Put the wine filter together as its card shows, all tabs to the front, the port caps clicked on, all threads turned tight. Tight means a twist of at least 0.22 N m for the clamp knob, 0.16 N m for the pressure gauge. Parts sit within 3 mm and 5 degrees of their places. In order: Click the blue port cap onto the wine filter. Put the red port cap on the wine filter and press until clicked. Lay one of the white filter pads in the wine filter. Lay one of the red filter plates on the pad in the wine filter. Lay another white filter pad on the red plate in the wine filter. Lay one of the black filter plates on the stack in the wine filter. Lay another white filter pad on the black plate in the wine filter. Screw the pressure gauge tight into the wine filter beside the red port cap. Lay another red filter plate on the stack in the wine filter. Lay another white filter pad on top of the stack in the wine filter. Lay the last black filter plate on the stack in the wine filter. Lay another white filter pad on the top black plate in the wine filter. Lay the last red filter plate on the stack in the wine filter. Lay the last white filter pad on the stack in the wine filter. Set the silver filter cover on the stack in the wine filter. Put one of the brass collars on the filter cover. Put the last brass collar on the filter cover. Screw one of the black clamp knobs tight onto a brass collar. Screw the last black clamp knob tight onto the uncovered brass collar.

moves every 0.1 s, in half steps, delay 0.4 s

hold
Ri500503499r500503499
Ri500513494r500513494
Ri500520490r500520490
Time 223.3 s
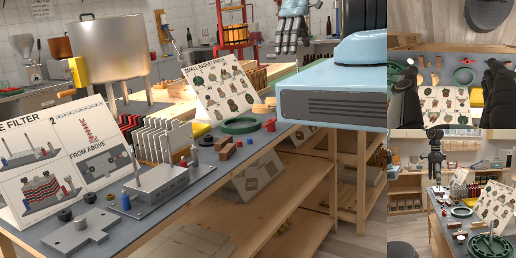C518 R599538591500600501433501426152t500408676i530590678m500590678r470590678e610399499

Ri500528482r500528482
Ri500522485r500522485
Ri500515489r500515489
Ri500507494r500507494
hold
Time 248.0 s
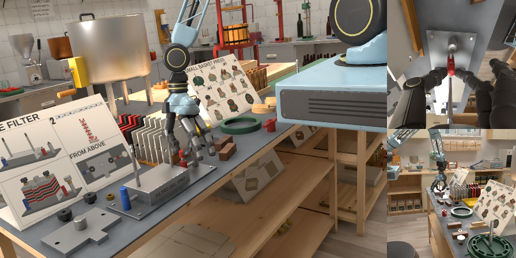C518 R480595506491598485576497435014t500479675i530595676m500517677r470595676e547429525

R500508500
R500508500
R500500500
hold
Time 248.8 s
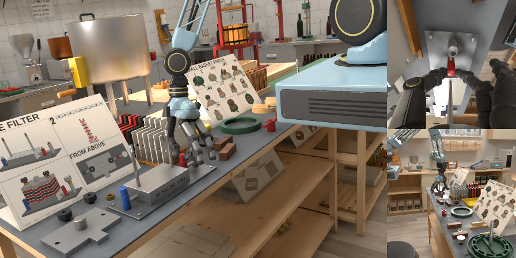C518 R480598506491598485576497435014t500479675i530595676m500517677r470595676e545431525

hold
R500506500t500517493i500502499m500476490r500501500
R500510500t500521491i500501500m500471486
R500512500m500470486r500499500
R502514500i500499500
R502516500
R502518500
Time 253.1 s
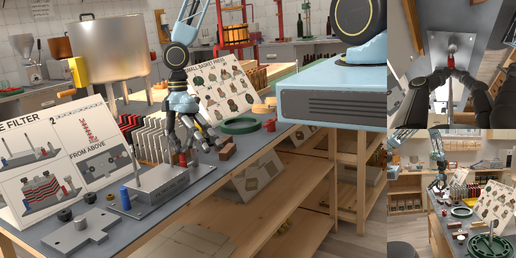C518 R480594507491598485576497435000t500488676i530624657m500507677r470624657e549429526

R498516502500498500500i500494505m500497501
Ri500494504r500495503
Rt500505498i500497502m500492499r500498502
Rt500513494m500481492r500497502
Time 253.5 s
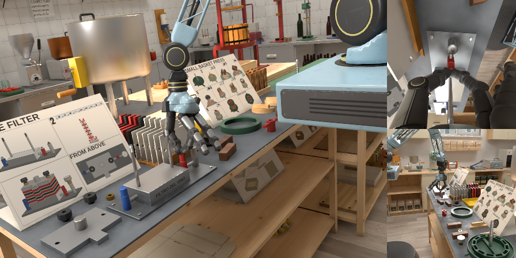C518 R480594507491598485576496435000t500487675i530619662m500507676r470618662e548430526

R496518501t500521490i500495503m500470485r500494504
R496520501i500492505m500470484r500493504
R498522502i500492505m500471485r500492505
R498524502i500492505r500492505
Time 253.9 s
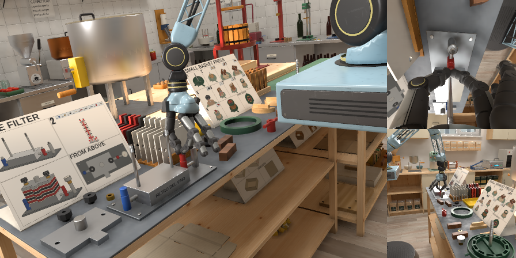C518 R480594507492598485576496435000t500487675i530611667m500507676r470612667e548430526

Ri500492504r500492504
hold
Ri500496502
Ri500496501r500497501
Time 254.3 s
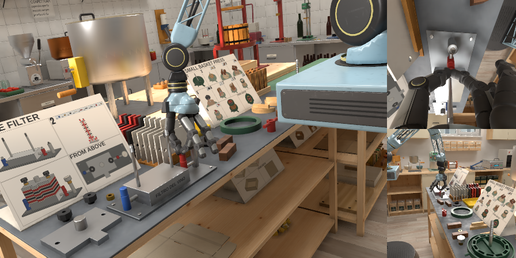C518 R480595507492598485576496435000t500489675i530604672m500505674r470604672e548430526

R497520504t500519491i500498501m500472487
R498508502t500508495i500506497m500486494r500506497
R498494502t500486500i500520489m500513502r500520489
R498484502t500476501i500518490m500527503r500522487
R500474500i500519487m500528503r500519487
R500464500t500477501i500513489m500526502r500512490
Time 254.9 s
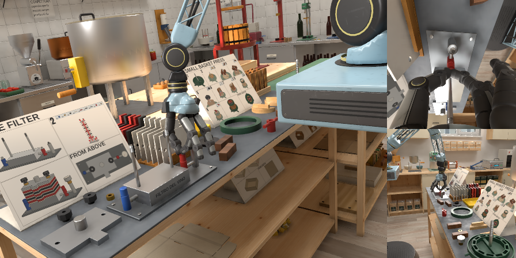C518 R480595507492598485576496435000t500489675i530596676m500505674r470596675e548430526

R500452500t500486500i500510492r500508493
R500430500
R500410500
R500390498
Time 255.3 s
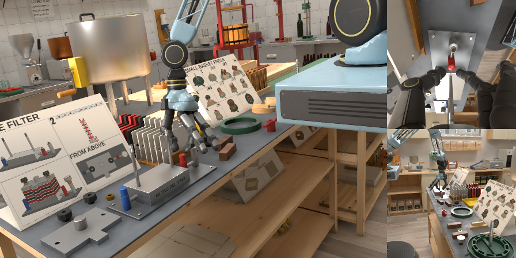C518 R479593507492598485576496435022t500475675i530613667m500521677r470615665e550428526

R500378498
R500372500
R500376500
R500394500e547456454
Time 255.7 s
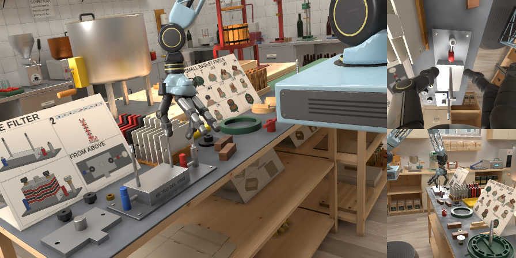C518 R479581507491598485576497435058t500458676i530625657m500540678r470624657e559421522

R498416500
R498442500
R498462500
R500480500
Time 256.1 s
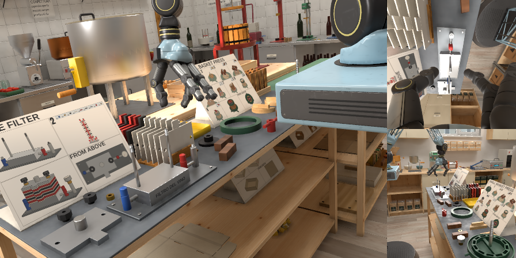C518 R480553507491599485576497435059t500458676i530624658m500540678r470625657e572409513

hold
hold
R500502502
hold
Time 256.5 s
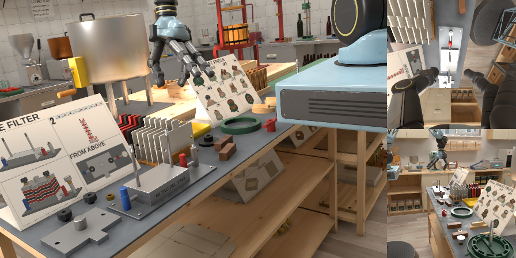C518 R480540507491599485576497435059t500458676i530624658m500540678r470625657e578403506

hold
B500500498
B500500492
B500500483
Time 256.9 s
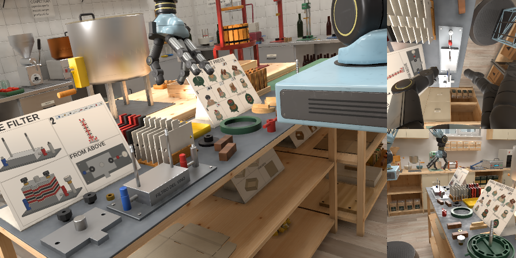C518 R479538507491598485576497435059t500458676i530624658m500540678r470625657e578403506

B500500473
R502500502 B500500465
B500500456
B500500448
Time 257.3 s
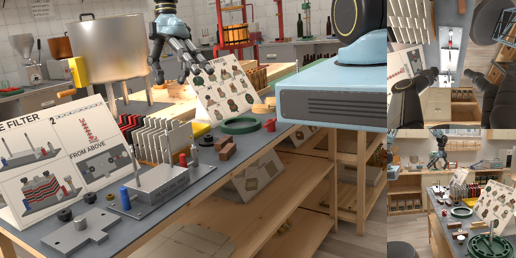C518 R480538507491598485576497435059t500458676i530624658m500540678r470625657e579403506

R502500502 B500500441
R502500502500502500500 B500500435
B500500430
B500500425
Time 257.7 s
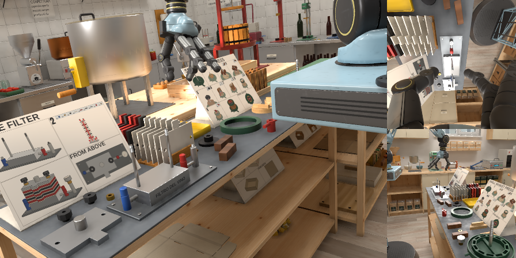C518 R486538517490598486571497429059t500458676i530624658m500540678r470625657e586403508

B500500422
R502500500 B500500419
B500500418
B500500418
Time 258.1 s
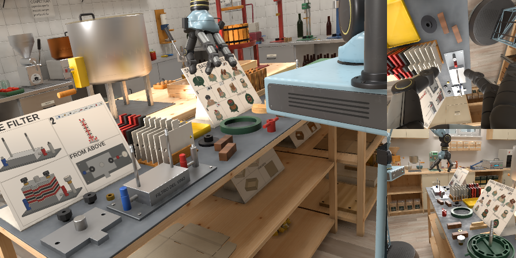C518 R506538539488598488555496416059t500458676i530624658m500540678r470625657e601403510

B500500419
B500500421
B500500424
B500500428
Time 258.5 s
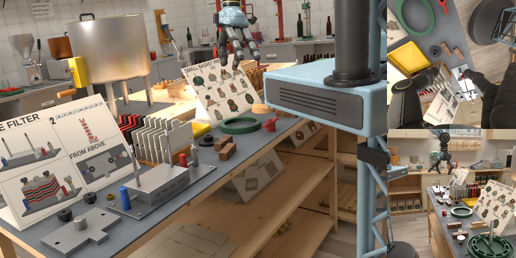C518 R530539557485598490537496407059t500458676i530624658m500540678r470625657e619403509

B500500433
B500500439
B500500446
R498500500 B500500453
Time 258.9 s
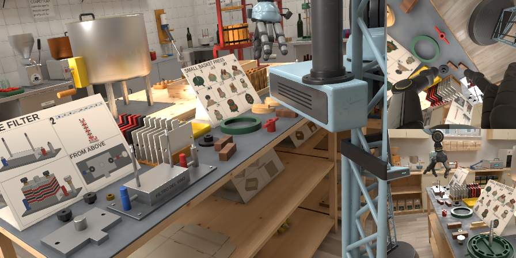C518 R565539572483598494512496401059t500458676i530624658m500540678r470625657e637403504

B500500462
R498500500 B500500470
B500500479
R498498500 B500500489
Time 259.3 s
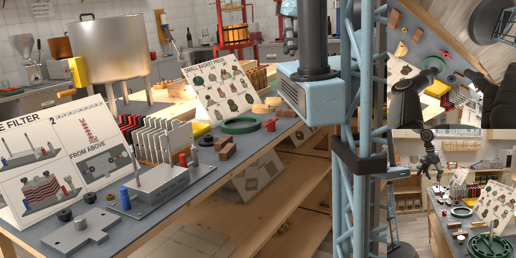C518 R591538577483598497494496400059t500458676i530624658m500540678r470625657e650403497

R496498499500498500500 B503500497
B513500500
B527500500
B541500500
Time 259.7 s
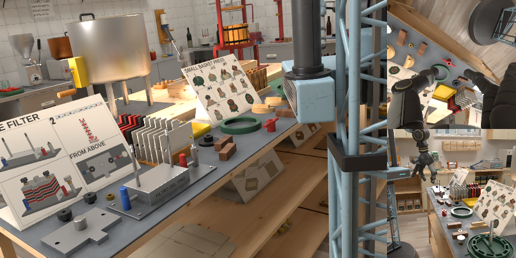C518 R604539577482598499485496401059t500458676i530624658m500540678r470625657e656403493

B552500500
B560500500
B564500500
B564500499
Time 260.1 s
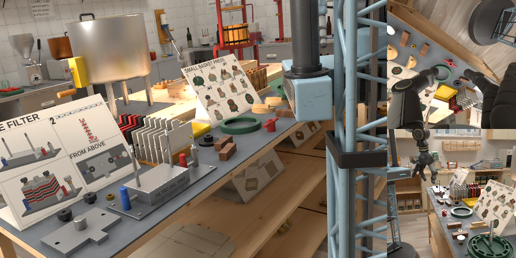C518 R605538582483598500486497401059t500458676i530624658m500540678r470625657e657403498

B561500499
R500500498 B555500499
B545500500
B532500500
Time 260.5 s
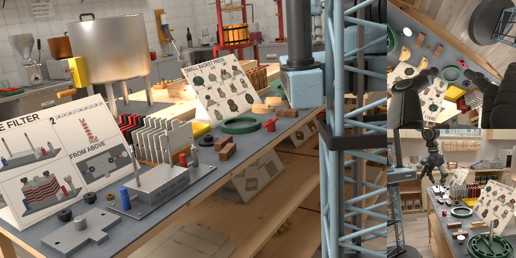C518 R610538605482598499485497401059t500458676i530624658m500540678r470625657e661403520

B517500500
B505500502
B500500507
B499500516
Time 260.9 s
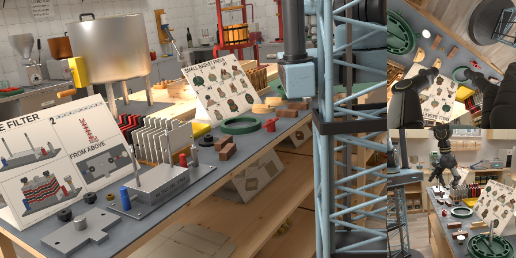C518 R614539628482598499485496401059t500458676i530624658m500540678r470625657e665403543

B500500525
R498500502 B500500533
B500500540
R498500500 B500500548
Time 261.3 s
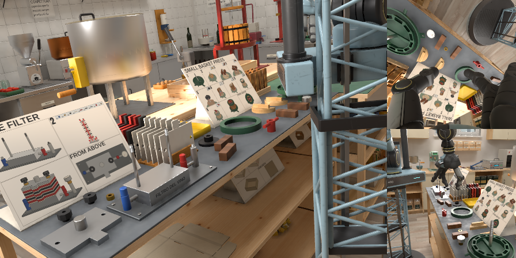C518 R614538631482598499486496401059t500458676i530624658m500540678r470625657e666403547

B500500555
B500500561
B500500565
B500500570
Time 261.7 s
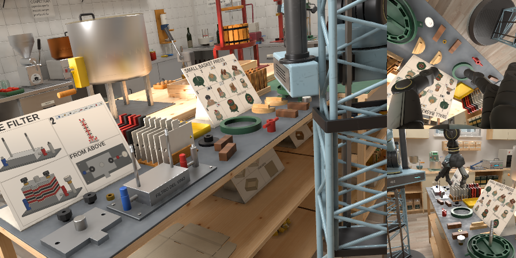C518 R601538631482598497495496400059t500458676i530624658m500540678r470625657e660403552

R498500500 B500500575
B500500579
B500500581
B500500582
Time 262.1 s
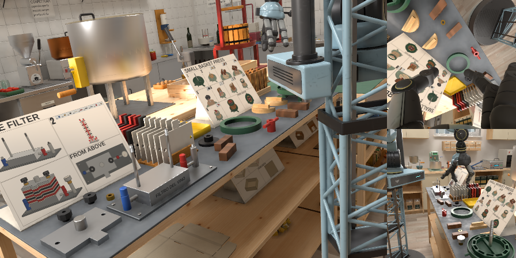C518 R580538627483598495509496400059t500458676i530624658m500540678r470625657e648403558

B500500583
B500500583
B500500583
B500500581
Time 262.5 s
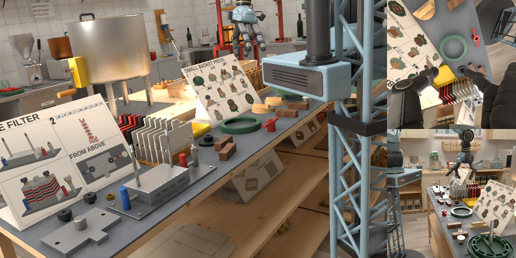C518 R549538616485598491530496405059t500458676i530624658m500540678r470625657e631403564

B500500578
B500500575
B500500571
B500500566
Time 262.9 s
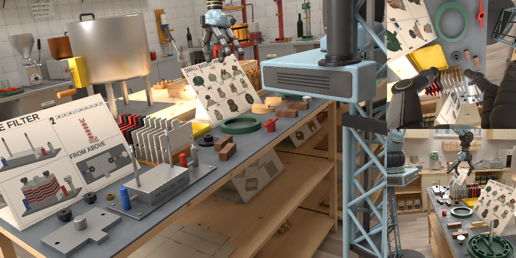C518 R517539594488598488554496416059t500458676i530624658m500540678r470625657e611403565

B500500560
B500500554
B500500547
R502500502 B500500539
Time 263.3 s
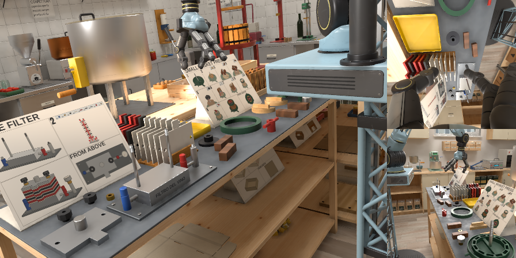C518 R497538574490598486569496428059t500458676i530624658m500540678r470625657e594403562

B500500532
B500500524
B500500516
R502498502 B500500507
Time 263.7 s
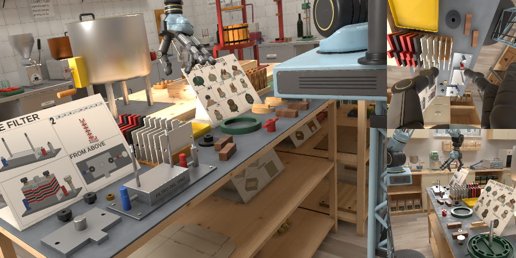C518 R483538551493598484581496442059t500458676i530624658m500540678r470625657e582403558

hold
hold
hold
hold
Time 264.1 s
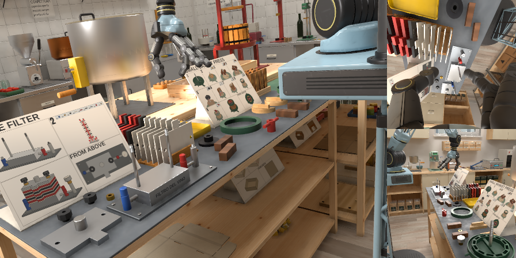C518 R478539541494598484585496448059t500458676i530624658m500540678r470625657e576403555

R497502504499516496500t500501500m500499500
R495506507500532492500
R490512508498552487500
R488516510497568485500
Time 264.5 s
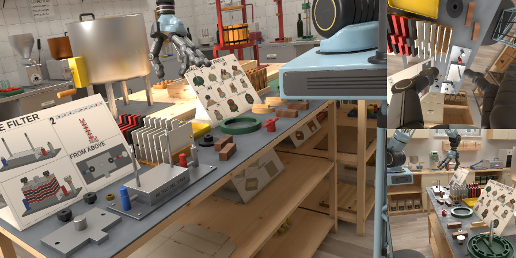C518 R478538541494598484585496448059t500458676i530624658m500540678r470625657e577403555

R485518513497582481500
R485520515498592477500
R483520513499596475500
R485520513500596478500
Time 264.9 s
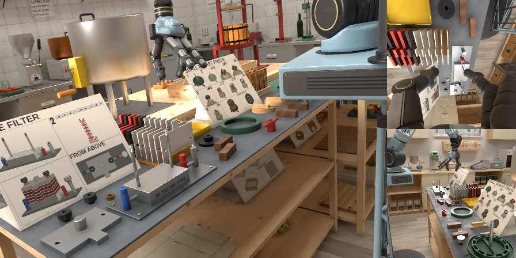C518 R477540542496599483568491427058t500458676i530624658m500540678r470625657e573403553

R487520514503596476500
R488522512503596476500
R488522510504596476500
R490522508504596476500
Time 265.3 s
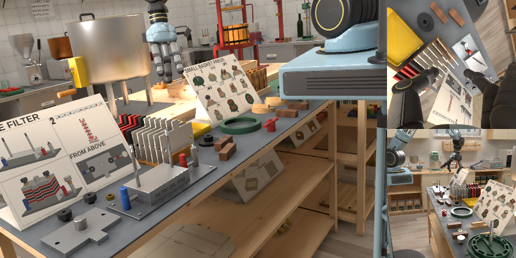C518 R474544545501598482508482402058t500458676i530624658m500540678r470625657e564403549

R493520507506596477500
R493520505507596475500
R493520503509594475500
R498520500509592475500
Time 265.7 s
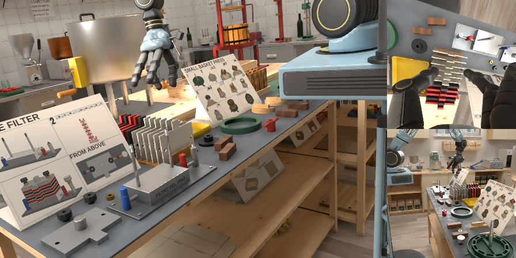C518 R472548548505598482448487416058t500458676i530624658m500539678r470625657e555405544

R498520498510592478500
R501520496511592476500
R501520494511590476500
R501520492513590476500
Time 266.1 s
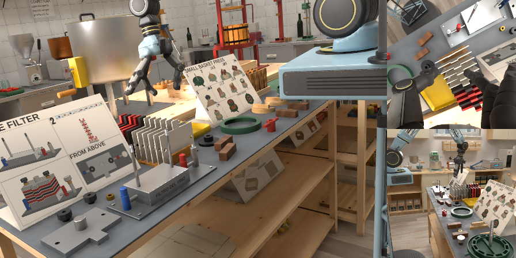C518 R471552549509598481405503468058t500458676i530624658m500539678r470625657e546406539

R504520491515590476500
R507520487517590475500
R509520485517588475500
R509520483519588475500
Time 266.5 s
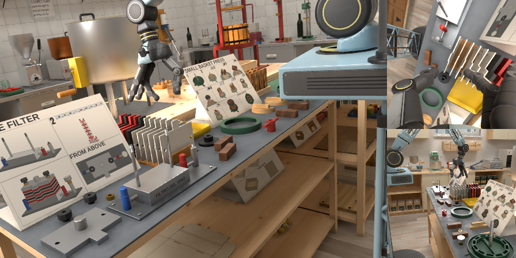C518 R471557548514597480411521540058t500458676i530624658m500539678r470625657e539408533

R509520483519590475500
R509520483519590475500
R509520483519588475500
R511520484519588473500
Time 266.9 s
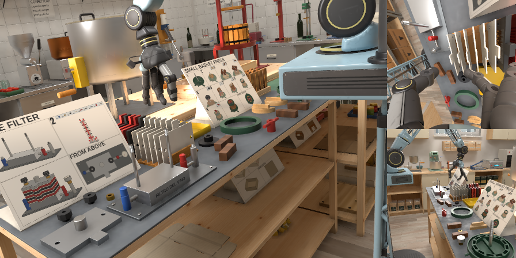C518 R472561545519596480458526587058t500458676i530624658m500539678r470625657e532410526

R509520485519582475500
R504524489516570479500
R501528494511552486500
R496530501505528493500
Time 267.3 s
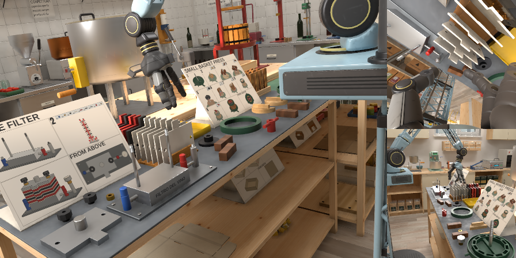C518 R474565542522595480515517597058t500458676i530624658m500539678r470625657e525413517

R495524505502510498500
hold
R500502502
hold
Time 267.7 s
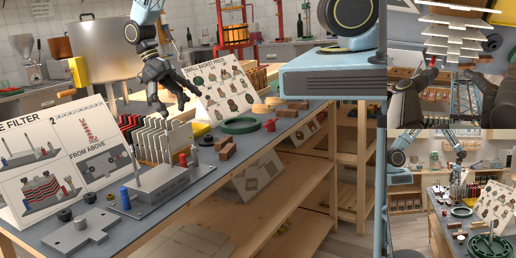C518 R475570540526594478562502578058t500458676i530624658m500539678r470625657e519417511

hold
hold
R500500500
hold
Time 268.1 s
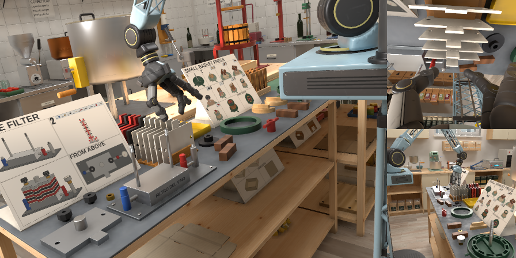C518 R474573540526594477566500575058t500458676i530624658m500539678r470625657e517419512

hold
R500518502500498498500t500503500m500497500
R502536502t500506500m500493500
R502542502t500510500m500490500
R502532502t500511500m500489500
R502518500t500512500m500488500
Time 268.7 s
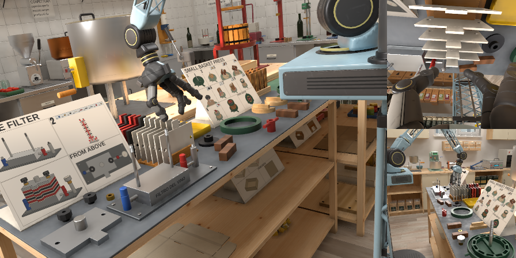C518 R474573541525594477566500576058t500458676i530624658m500539678r470625657e517419512

Rt500512500m500488500
Rt500502500m500496499
Rt500508497i500498502m500486495r500496504
Rt500515494i500495505m500474489r500493506
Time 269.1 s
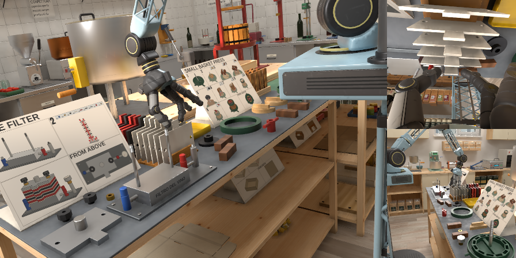C518 R475580541527594478565500576041t500466676i530624658m500530678r470625657e512423513

Rt500521491i500491507m500468485r500493506
Ri500491507r500492506
Rt500521492i500492506m500468485r500492506
Ri500492505r500492506
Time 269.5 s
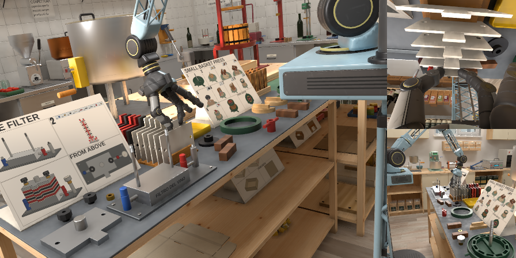C518 R475581541527594478565500576029t500472676i530624658m500524679r470625657e512424513

Ri500492505r500492505
Ri500492505r500492505
Ri500492505r500492505
Ri500492505r500492505
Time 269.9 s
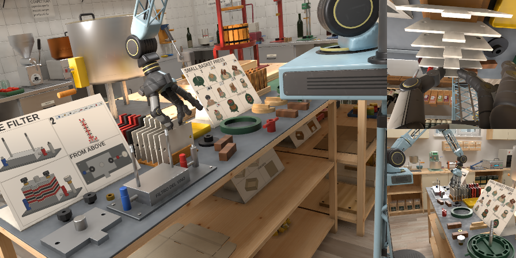C518 R475581541526594478565500576025t500474675i530614666m500523678r470615665e512424513

hold
hold
R500478500
R500454500
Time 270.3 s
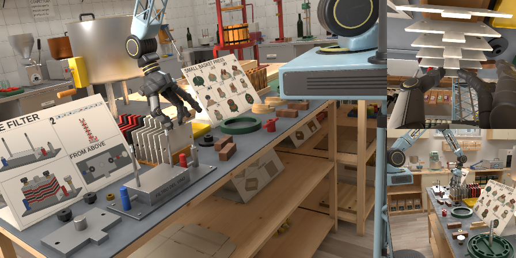C518 R475581541526594478565500576025t500474675i530604672m500523678r470605671e512424513

R500424500
R502406500
R500386500
R496374497500500502500
